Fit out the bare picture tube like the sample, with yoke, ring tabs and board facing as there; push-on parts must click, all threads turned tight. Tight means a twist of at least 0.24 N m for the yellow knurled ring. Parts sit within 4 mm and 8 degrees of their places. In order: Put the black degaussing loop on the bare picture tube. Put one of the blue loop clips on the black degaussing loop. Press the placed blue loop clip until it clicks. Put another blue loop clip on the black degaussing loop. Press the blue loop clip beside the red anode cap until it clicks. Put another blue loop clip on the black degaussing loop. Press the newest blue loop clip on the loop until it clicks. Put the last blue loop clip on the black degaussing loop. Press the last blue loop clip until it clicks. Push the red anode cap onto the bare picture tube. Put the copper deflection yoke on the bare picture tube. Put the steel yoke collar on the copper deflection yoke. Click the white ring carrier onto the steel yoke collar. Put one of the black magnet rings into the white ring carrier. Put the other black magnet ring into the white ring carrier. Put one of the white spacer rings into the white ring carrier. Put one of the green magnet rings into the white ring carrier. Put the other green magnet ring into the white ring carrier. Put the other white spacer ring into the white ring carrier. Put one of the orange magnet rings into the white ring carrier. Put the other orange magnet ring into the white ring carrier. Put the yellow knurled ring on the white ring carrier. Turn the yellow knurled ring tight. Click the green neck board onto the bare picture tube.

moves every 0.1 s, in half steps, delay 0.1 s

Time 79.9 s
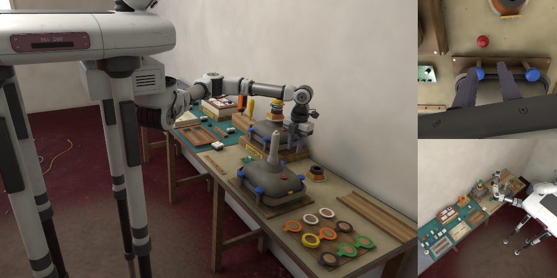C525 R589643520499600499567500426030e504583550

R500580500
R500556500
R500528500
hold
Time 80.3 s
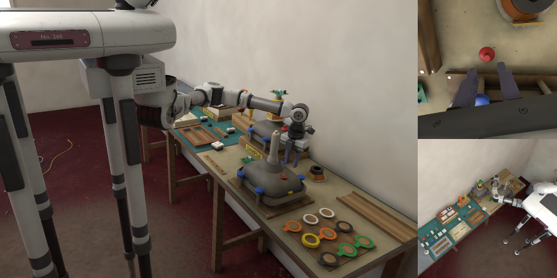C525 R589660522499600500567501426030e504591550

hold
R500522500
R501542502
R501548502499500498500
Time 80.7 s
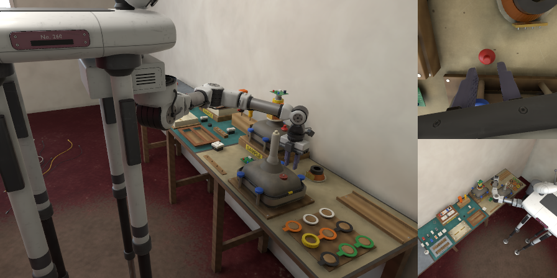C525 R589662522499600500567501426030e504592549

R503540501
R501524502
R500508500
hold
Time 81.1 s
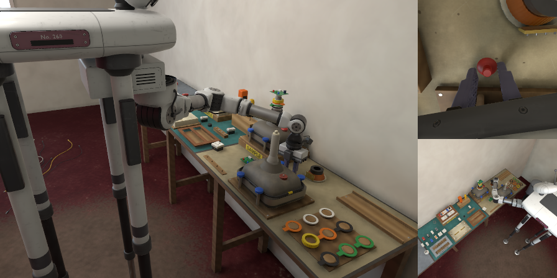C525 R589671522500600500567500426030e505597549

R500500500500500500470
hold
hold
hold
hold
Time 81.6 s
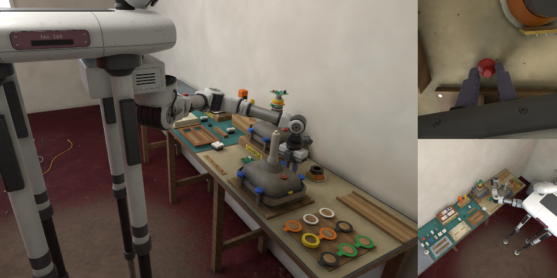C525 R589671522500600500567500426018e504597549

hold
hold
hold
R500474500
R500446500
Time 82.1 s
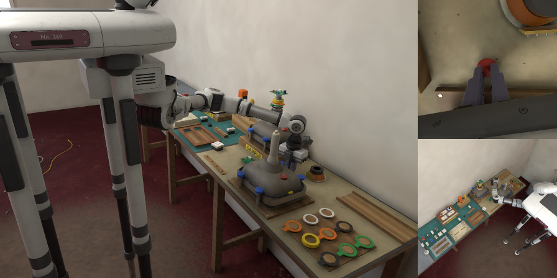C525 R589671522500600500567500426012e504597549

R500412500
R499392498
R501380486500496500500
R502382468501490502500
